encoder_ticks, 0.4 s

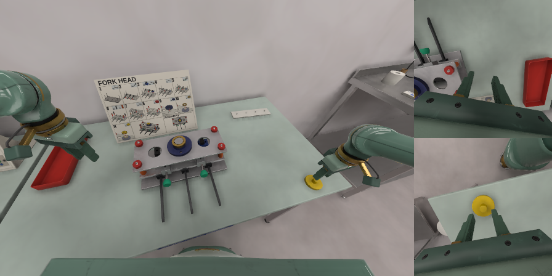R joints 64 81 -79 109 104 -86 39, 375 -438 64, 0 0 -100, -26 97 0, 38. L joints 122 78 -116 124 128 -106 69, 365 363 205, -1 0 -100, 15 99 0, 40. Torso joints 368. Base. Head 0 49. Camera 133 0 552, 66 0 -75, 0 -100 0
2777,2975,1150,3291,3230,1069,2489,38,3438,2941,725,3458,3503,843,2834,40,368,0,0,2048,2050,2603

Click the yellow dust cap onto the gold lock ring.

2761,2969,1142,3286,3206,1093,2487,38,3438,2940,725,3458,3503,843,2834,40,368,0,0,2048,2050,2603
